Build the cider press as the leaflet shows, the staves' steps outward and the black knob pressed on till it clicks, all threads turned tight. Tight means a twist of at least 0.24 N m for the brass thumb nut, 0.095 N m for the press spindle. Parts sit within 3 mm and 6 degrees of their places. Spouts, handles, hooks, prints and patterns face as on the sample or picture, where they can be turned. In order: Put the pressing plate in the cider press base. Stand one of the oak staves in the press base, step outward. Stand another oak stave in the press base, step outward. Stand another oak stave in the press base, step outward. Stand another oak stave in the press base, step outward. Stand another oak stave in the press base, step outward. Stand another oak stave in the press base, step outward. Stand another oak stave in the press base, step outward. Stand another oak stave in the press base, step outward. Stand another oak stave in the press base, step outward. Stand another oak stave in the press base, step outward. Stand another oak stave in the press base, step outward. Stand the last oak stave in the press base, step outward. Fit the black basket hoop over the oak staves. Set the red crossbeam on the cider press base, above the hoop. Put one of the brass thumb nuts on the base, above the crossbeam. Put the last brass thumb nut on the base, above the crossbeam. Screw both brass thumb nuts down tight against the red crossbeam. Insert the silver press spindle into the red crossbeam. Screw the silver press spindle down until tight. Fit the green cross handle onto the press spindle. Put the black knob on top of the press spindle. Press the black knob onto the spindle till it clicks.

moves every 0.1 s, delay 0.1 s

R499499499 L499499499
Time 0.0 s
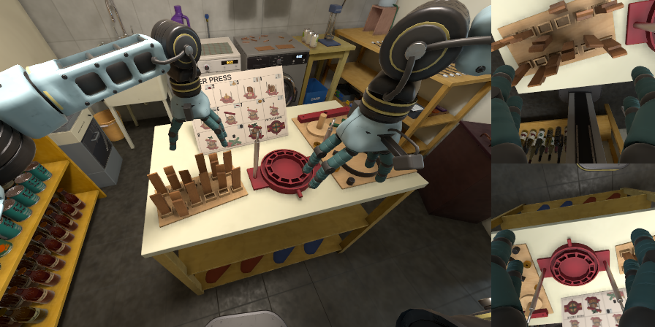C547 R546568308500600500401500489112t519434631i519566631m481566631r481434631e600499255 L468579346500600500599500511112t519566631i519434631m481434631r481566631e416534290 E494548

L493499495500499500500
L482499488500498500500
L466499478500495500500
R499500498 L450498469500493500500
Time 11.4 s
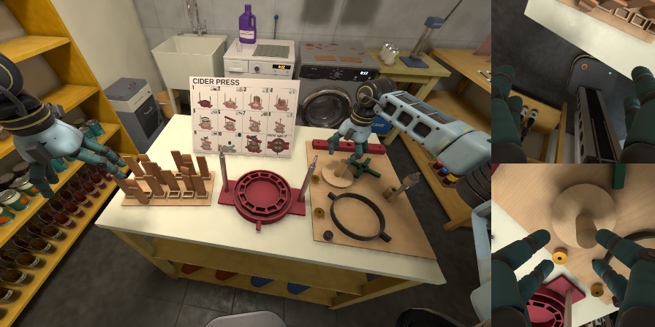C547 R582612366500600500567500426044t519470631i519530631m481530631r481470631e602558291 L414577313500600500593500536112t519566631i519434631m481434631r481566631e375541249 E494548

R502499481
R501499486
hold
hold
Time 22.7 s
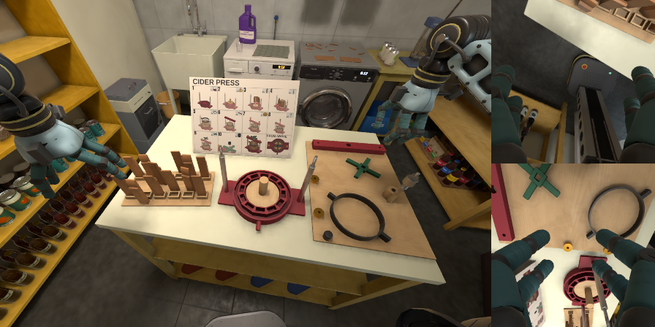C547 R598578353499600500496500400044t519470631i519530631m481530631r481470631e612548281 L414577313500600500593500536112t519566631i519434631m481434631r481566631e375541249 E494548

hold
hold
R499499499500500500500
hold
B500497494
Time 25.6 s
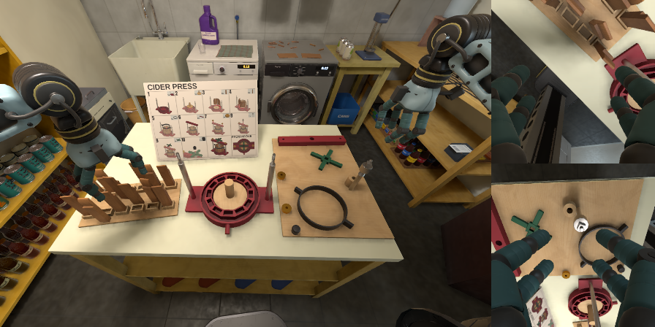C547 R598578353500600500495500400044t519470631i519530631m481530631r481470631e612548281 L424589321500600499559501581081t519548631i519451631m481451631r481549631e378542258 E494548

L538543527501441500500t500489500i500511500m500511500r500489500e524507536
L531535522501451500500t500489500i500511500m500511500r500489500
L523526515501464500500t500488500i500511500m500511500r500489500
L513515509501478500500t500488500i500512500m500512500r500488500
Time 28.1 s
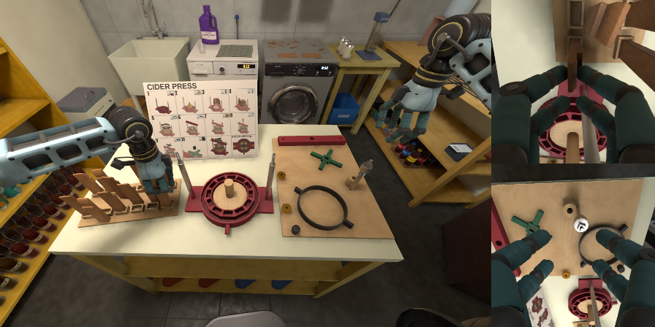C547 R598578353499600500495500400044t519470631i519530631m481530631r481470631e612548281 L438613332501600499486501599006t519510632i519488632m481490631r481510631e389548274 E494548

Li500500499m500505500r500495500
Lt500493497i500511496m500508497r500492497
Lt500486494i500520491m500515491r500485491
L500497499t500482492i500526487m500522486r500478486
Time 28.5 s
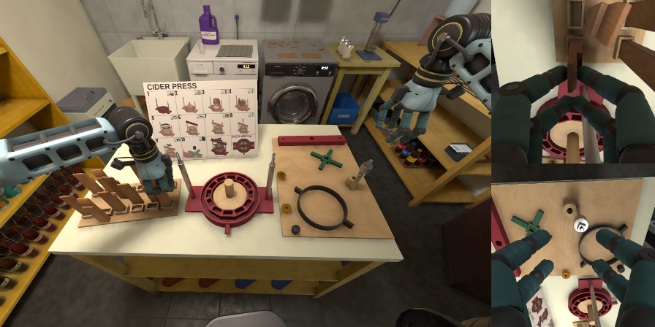C547 R598578353499600500495499400044t519470631i519530631m481530631r481470631e612548281 L438613332501600499486501599004t519509631i519489631m481494631r481506631e389548274 E494548

L500487499
L500472499m500520488r500480488
L499452499i500525486
L499435499
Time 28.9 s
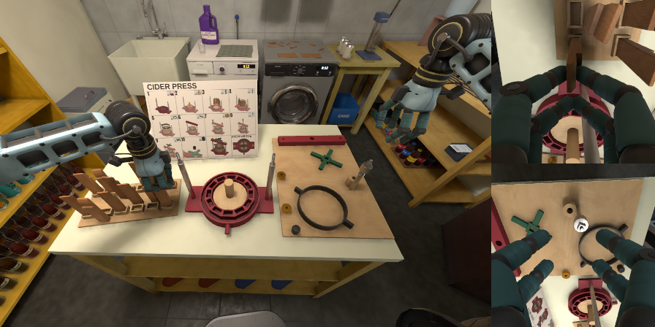C547 R598578353499600500495499400044t519470631i519530631m481530631r481470631e612548281 L439608332501600500486501599002t519508631i519489631m481495630r481505630e389547274 E494548

L500424502500501500500
L502423508e512470507
L507438526500502500500
L515461545499503500500
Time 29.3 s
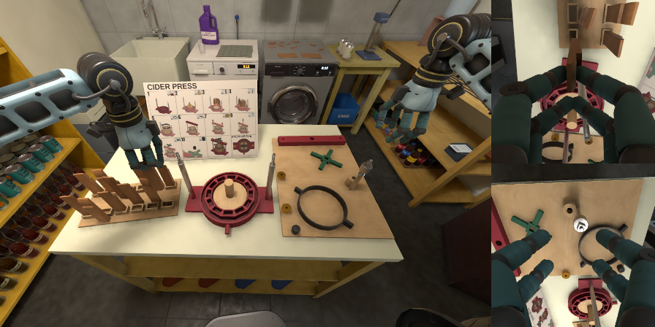C547 R598578353499600500495500400044t519470631i519530631m481530631r481470631e612548281 L439585334501600500487500599002t519508631i519489631m481495630r481505630e390540274 E494548

L530490553499504500500
L546512551500505500500
L560526538501505501500
L569531525501505501500
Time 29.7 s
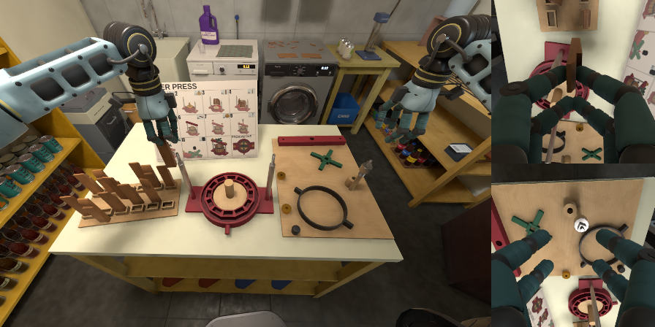C547 R598578353500600500495500400044t519470631i519530631m481530631r481470631e612548281 L449581350501600498491502600002t519508631i519489631m481495630r481505630e405536285 E494548

L574531513501506500500
L576531506501506500500
L576531503501506499500
L571531502501505500500
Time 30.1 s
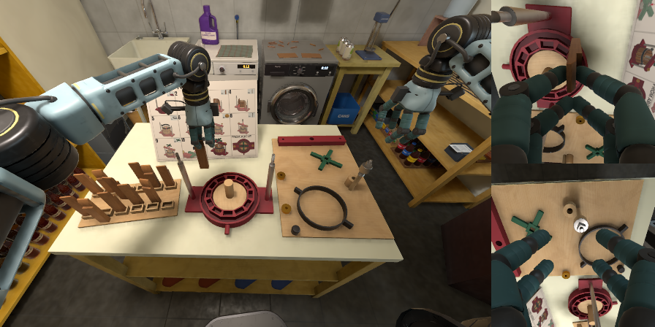C547 R598578352499600500495500400044t519470631i519530631m481530631r481470631e612548281 L472591355500600497498503600002t519508631i519489631m481495630r481505630e424540294 E494548

L554532501
L534530500501502500500
L515522498
hold
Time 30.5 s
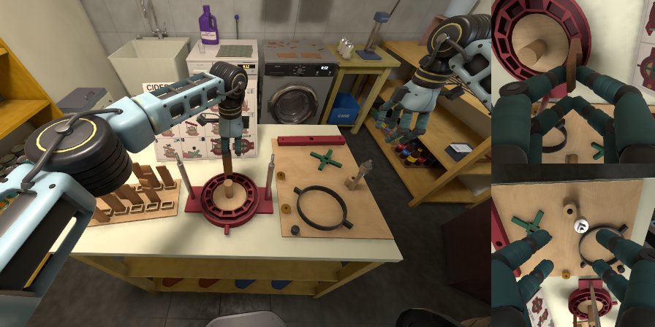C547 R598578352499600500495500400044t519470631i519530631m481530631r481470631e611548281 L489601356499600497502503600002t519508631i519489631m481495630r481505630e442545296 E494548

hold
hold
hold
hold
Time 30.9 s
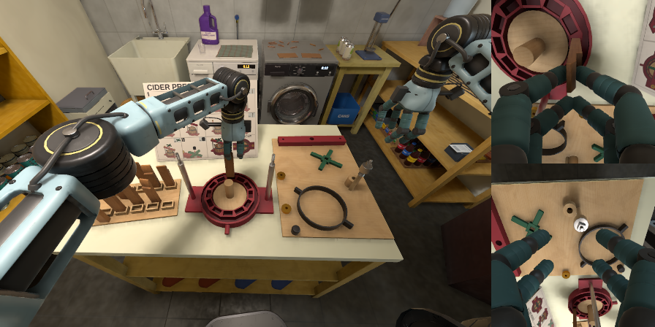C547 R598578352499600500495500400044t519470631i519530631m481530631r481470631e612548281 L490603356500600498502502600002t519508631i519489631m481495630r481505630e443547296 E494548

L500502498500500499500
L499504498
L499506498
L499505498
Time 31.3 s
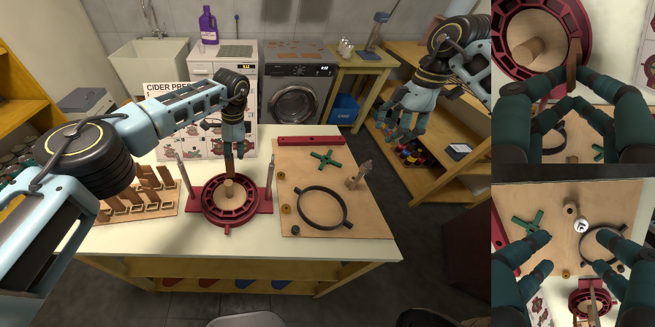C547 R598578352499600500495500400044t519470631i519530631m481530631r481470631e611548281 L490604356501600498502502600002t519508631i519489631m481495630r481505630e443547296 E494548

L499505498
L499505498
L499504498
hold
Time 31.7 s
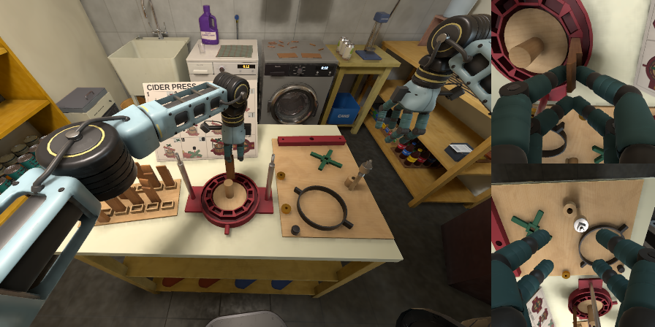C547 R598578352499600500495500400044t519470631i519530631m481530631r481470631e611548281 L491606356501600498502502600002t519508631i519489631m481495630r481505630e443548296 E494548

hold
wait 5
L498504497t500485493i500526486
L499508497
L499512498
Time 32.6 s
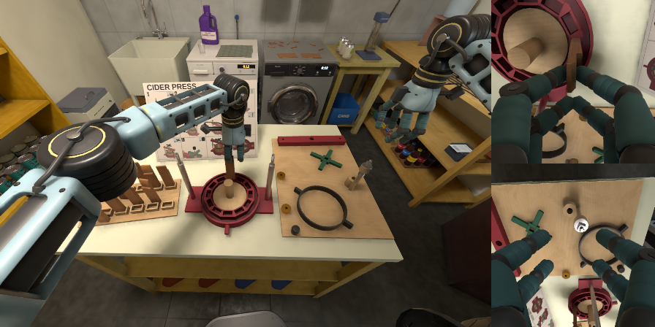C547 R598578352499600500495500400044t519470631i519530631m481530631r481470631e611548281 L490607356501600498502502600002t519508631i519490631m481495630r481505630e443548296 E494548

L499512498
hold
L499504498t500488495i500520490m500515491r500485491
Lt500496498i500507497m500505497r500495497
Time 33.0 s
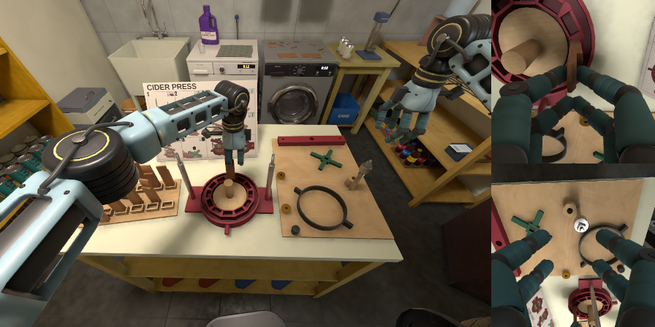C547 R598578352499600500495500400044t519470631i519530631m481530631r481470631e611548281 L491611355501600498502502600002t519508631i519490631m481495630r481505630e443550296 E494548

Lt500501500i500499500m500499500r500501500
Lt500503500i500497500m500497500r500503500
Lt500505500i500495500m500495500r500505500
Lt500506499i500495499m500494500r500506500
Lt500504500i500497500m500494501r500506501
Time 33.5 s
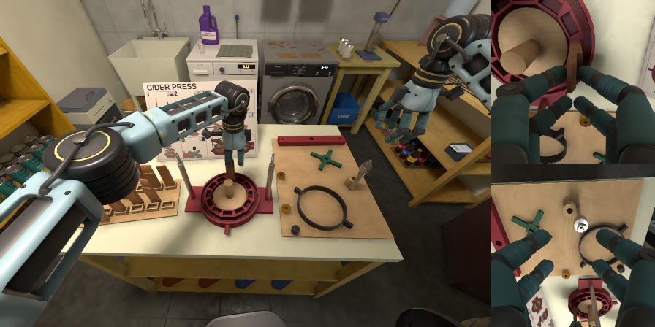C547 R598578352499600500495499400044t519470631i519530631m481530631r481470631e611548281 L491611356501600498502502600011t519512631i519486631m481491630r481509630e443550296 E494548

Li500500499
L498497498t500503501i500499500m500495501r500505501
L498487498m500496500r500504500
L496474499t500502500
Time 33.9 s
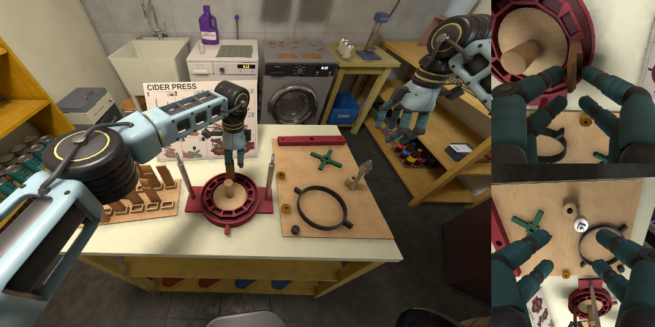C547 R598578352499600500495500400044t519470631i519530631m481530631r481470631e611548281 L490611356501600498502502600017t519516631i519484631m481485631r481515631e443550296 E494548

L485462504500501500500i500499500m500498500r500502500
L470458510500502500500
L450470519500503500500
L434486524500503500500
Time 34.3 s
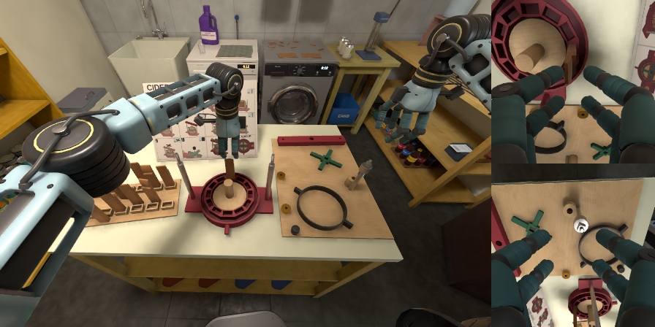C547 R598578352499600500495500400044t519470631i519530631m481530631r481470631e611548281 L485599358501600498503502600019t519518631i519483631m481483631r481517631e441546296 E494548

L423500523500504500500
L419505517501504500500
L419507500501505500500
L422507481501505501500
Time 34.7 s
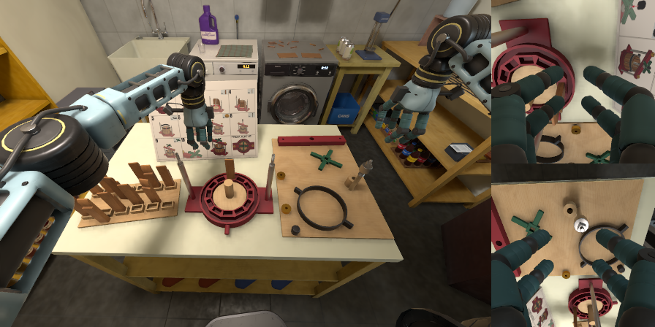C547 R598578352499600500495499400044t519470631i519530631m481530631r481470631e611548281 L461598365501600498508502600019t519518631i519483631m481483631r481517631e433545295 E494548

L429507459501505501500
L438506444501504500500
L447505434501504500500e422498452
L454506434500504500500e434499448
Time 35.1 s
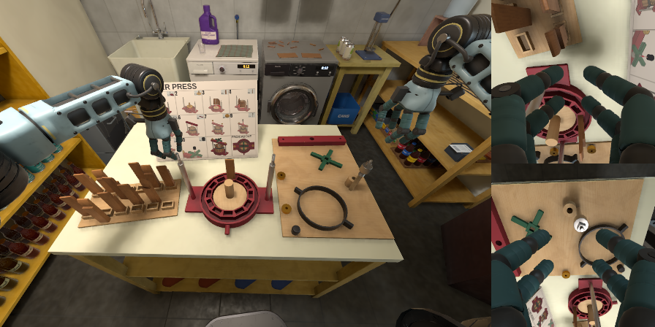C547 R598578352499600499495499400044t519470631i519530631m481530631r481470631e612548281 L439601353500600500513500599019t519518631i519483631m481483631r481517631e406545287 E494548

L466511446
L478516462
L489514480
hold
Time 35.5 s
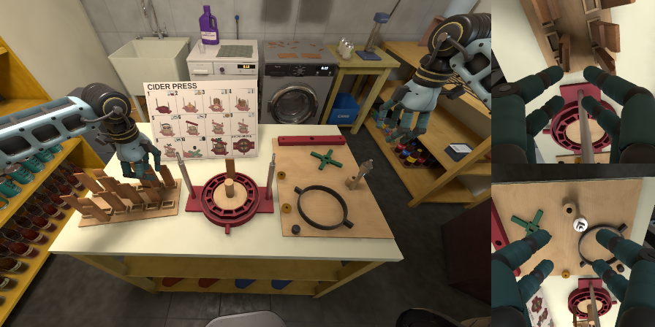C547 R598577353499600500495500400044t519470631i519530631m481530631r481470631e612548282 L428604338500600501516499599019t519518631i519483631m481483631r481517631e388545273 E494548

L499503497
hold
hold
hold
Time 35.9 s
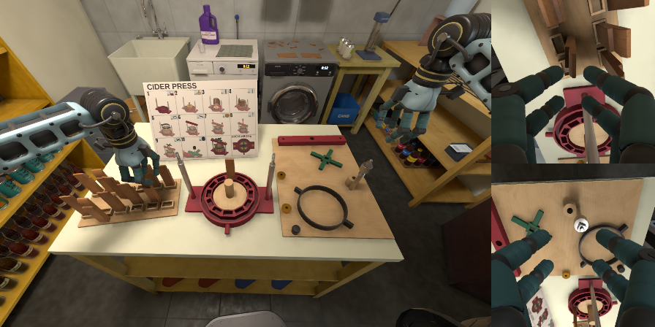C547 R598578353499600500495499400044t519470631i519530631m481530631r481470631e612548281 L427606336500600500516500599019t519518631i519483631m481483631r481517631e386546271 E494548

hold
hold
L500500500
hold
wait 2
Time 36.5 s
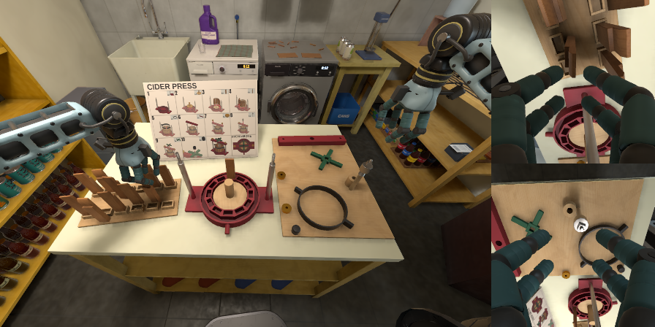C547 R598578353499600500495500400044t519470631i519530631m481530631r481470631e612548281 L427606336500600500516500599019t519518631i519483631m481483631r481517631e387546271 E494548

L500507499500501500500
L500515499t500495500i500504500m500505500r500495500
L500521499
L500521499t500495500i500504500m500505500r500495500
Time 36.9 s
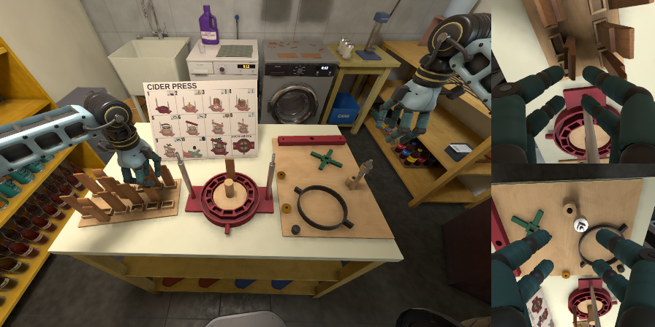C547 R598578353499600500495500400044t519470631i519530631m481530631r481470631e612548281 L427609336500600499517501599015t519515631i519484631m481484631r481516631e387547271 E494548

L499515499t500495500i500505500m500505500r500495500
Lt500495500m500505500r500495500
Lt500495500i500505500m500505500r500495500
Lt500500499i500499500m500505500r500495500
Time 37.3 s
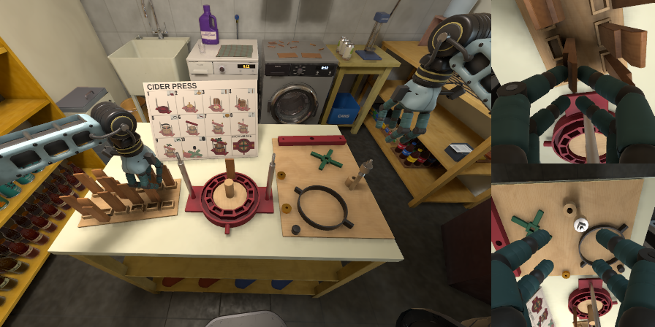C547 R598578353499600500495500400044t519470631i519530631m481530631r481470631e612548281 L427613337500600499517501599006t519510631i519488631m481490631r481510631e387549272 E494548

Lt500501500m500505500r500495500
Lt500493497i500510496m500508496r500492496
Lt500487494i500519491m500516491r500484491
L500497498t500483492i500525487m500522486r500478486
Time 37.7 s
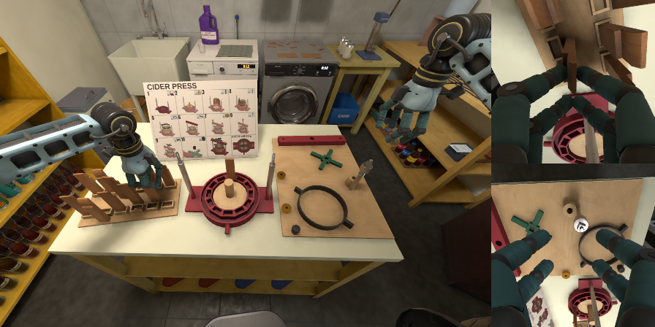C547 R598578353499600500495500400044t519470631i519530631m481530631r481470631e612548281 L427613337500600499517501599004t519509631i519489631m481494631r481506631e387549272 E494548

L500486498
L502474496501503500500t500485493m500520488r500480488
L515466486501516500500
L531464472501531500500
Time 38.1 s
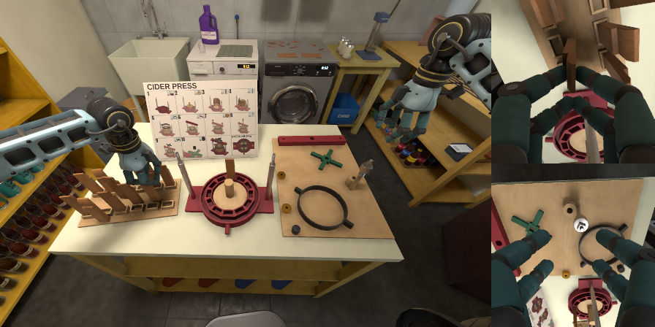C547 R598578352499600500495499400044t519470631i519530631m481530631r481470631e612548281 L427609336500600500518500598002t519507630i519489631m481495630r481505630e387548271 E494548

L546468459500546500500
L554473452500555501500e504487503
L557477453500560501500
L557478459500563501500
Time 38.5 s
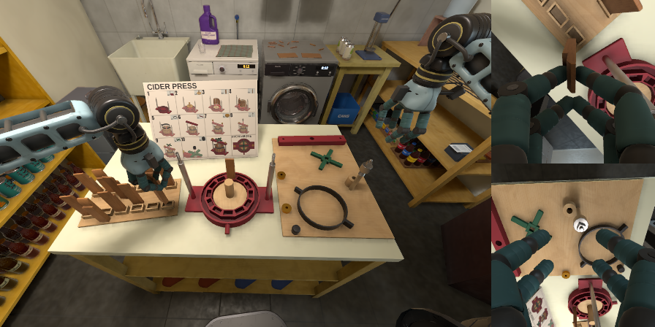C547 R598577353499600500495499400044t519470631i519530631m481530631r481470631e612548281 L442598324499600501563499577002t519507630i519489631m481495630r481505630e386544270 E494548

L553478474499565500500
L548478491499566501500
L542478513499566501500
L536478532499565501500e540491531
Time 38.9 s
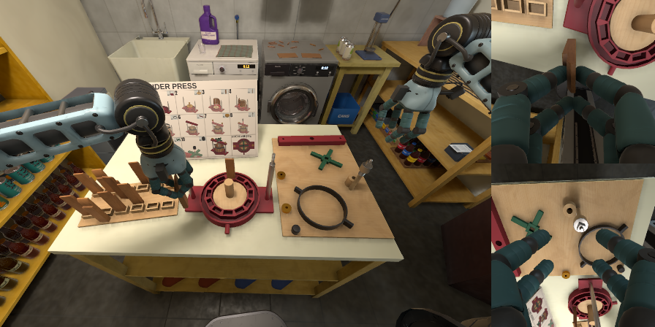C547 R598577353499600500495500400044t519470631i519530631m481530631r481470631e612548282 L459591317499600502599501515002t519507630i519489631m481495630r481505630e392540276 E494548

L530478551500564500500
L524479564500563500500
L520488571501561500500
L517501570501558501500
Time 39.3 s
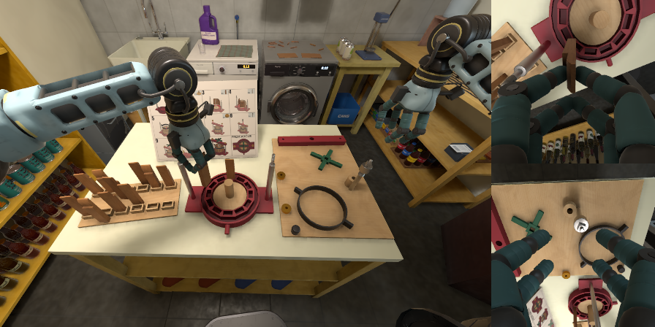C547 R598578353499600500495500400044t519470631i519530631m481530631r481470631e611548281 L469585333499600501584501446002t519507630i519489631m481495630r481505630e406538286 E494548

L512526554501543501500
L507547533502527500500
L502554515502513500500
L499546504
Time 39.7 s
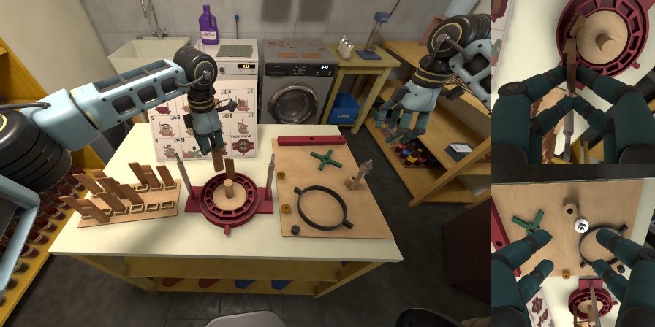C547 R598578352499600500495500400044t519470631i519530631m481530631r481470631e611548281 L473593350499600501550501413002t519507630i519489631m481495630r481505630e421541293 E494548

L498529500
hold
L499505499
L499501499
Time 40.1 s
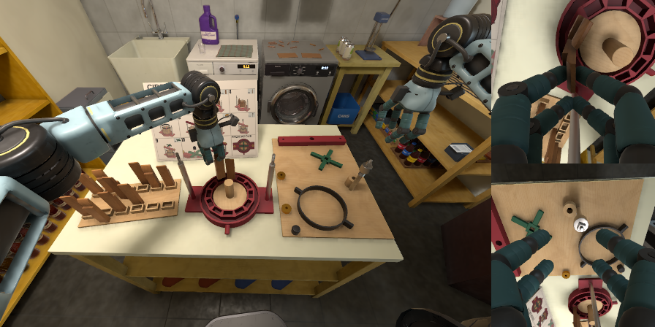C547 R598578352499600500495500400044t519470631i519530631m481530631r481470631e612548281 L473603351499600502548502412002t519507630i519489631m481495630r481505630e421547293 E494548

hold
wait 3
L498499498
hold
hold
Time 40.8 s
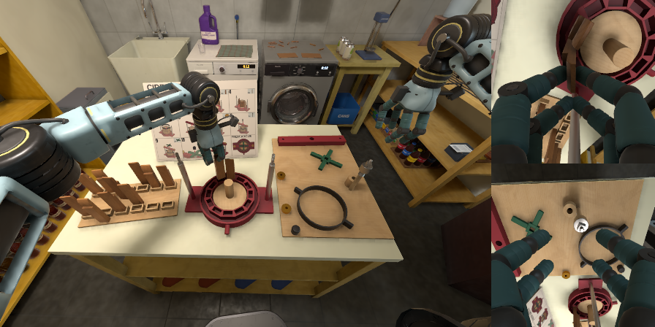C547 R598578352499600500495500400044t519470631i519530631m481530631r481470631e611548281 L473603351499600502548503412002t519507630i519489631m481495630r481505630e421547293 E494548

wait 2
L499500498
L499501498
L498503498500499499500
L498504498
L498504498
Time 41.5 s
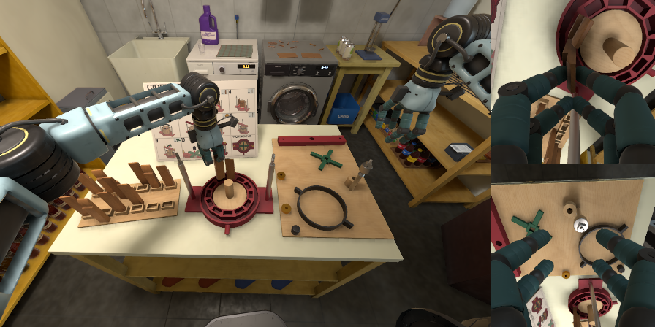C547 R598578352499600500495500400044t519470631i519530631m481530631r481470631e611548281 L473603351499600502548502412002t519507630i519489631m481495630r481505630e420547293 E494548

L498504498
L499504498
L499505498
L499504498
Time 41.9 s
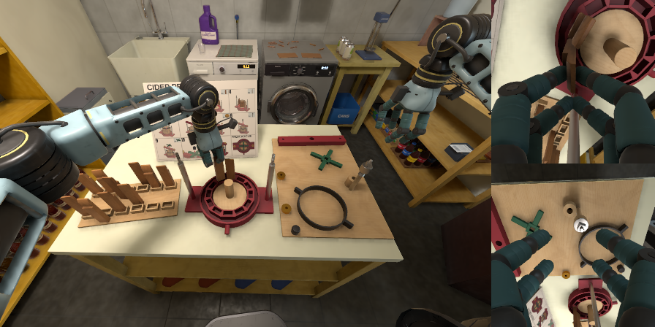C547 R598578352499600500495500400044t519470631i519530631m481530631r481470631e612548281 L473605350500600502549502413002t519507630i519489631m481495630r481505630e420548293 E494548

hold
L499500499
hold
hold
hold
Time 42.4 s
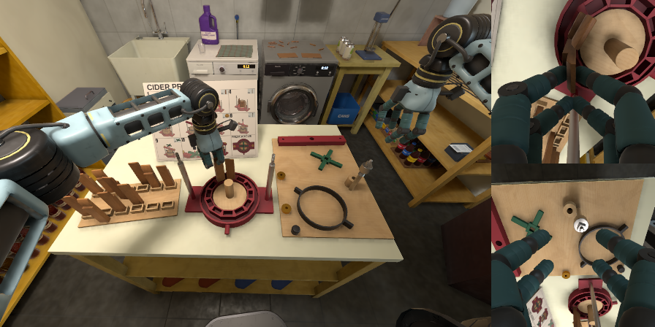C547 R598578352499600500495500400044t519470631i519530631m481530631r481470631e612548281 L473606350500600502549502413002t519507630i519489631m481495630r481505630e420549293 E494548

L499504499
L499509498
L499513498
L499512498
L499508499
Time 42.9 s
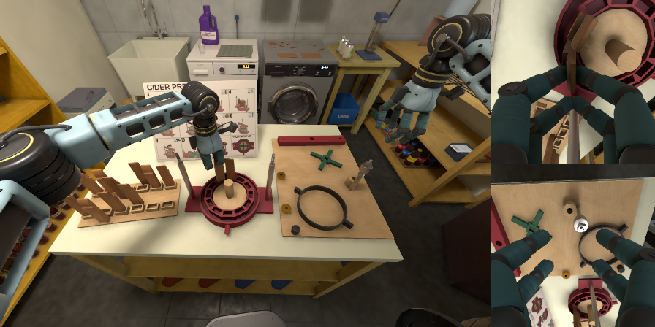C547 R598578352499600500495500400044t519470631i519530631m481530631r481470631e611548281 L473608350500600502549502413002t519507630i519489631m481495630r481505630e420550293 E494548

L499504499t500490495i500519490m500515491r500485491
Lt500496499i500507498m500505498r500495498
Lt500501500i500499500m500499500r500501500
Lt500503500i500497500m500497500r500503500
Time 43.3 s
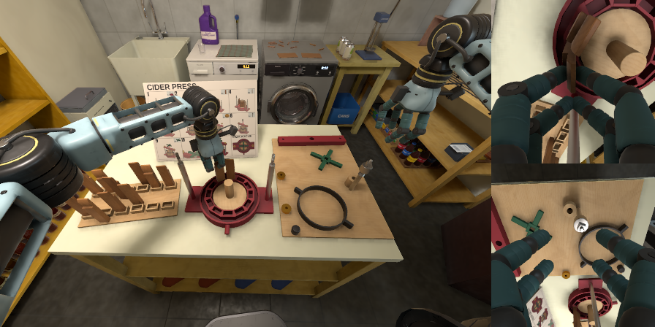C547 R598578352499600500495500400044t519470631i519530631m481530631r481470631e611548281 L473611350500600502549502413004t519508631i519489631m481494630r481506630e420551293 E494548

Lt500505500i500495500m500495500r500505500
hold
Li500498500m500495500r500505500
Li500501500m500496500r500504500
